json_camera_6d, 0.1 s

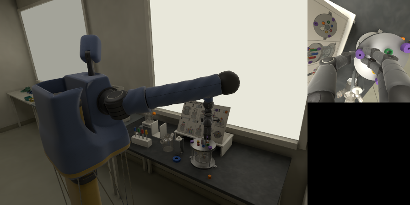R 415 261 1526, 6 94 33, -33 33 -89, 15, tips 0 -19 176, 15 20 178, -15 16 177. Base. Camera 954, -6 -94 -33
{"arm": {"position": [0.415, 0.261, 1.526], "rotation": [0.943, 0.049, -0.330, -0.327, 0.328, -0.886], "gripper": 0.015, "thumb": [0.000, -0.019, 0.176], "index": [0.015, 0.020, 0.178], "middle": [-0.015, 0.016, 0.177]}, "base": [0.000, 0.000, 0.000]}

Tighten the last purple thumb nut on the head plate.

{"arm": {"position": [0.417, 0.262, 1.524], "rotation": [0.718, 0.184, -0.671, -0.693, 0.276, -0.666], "gripper": 0.000, "thumb": [0.000, -0.009, 0.172], "index": [0.015, 0.014, 0.176], "middle": [-0.015, 0.011, 0.176]}, "base": [0.000, 0.000, 0.000]}
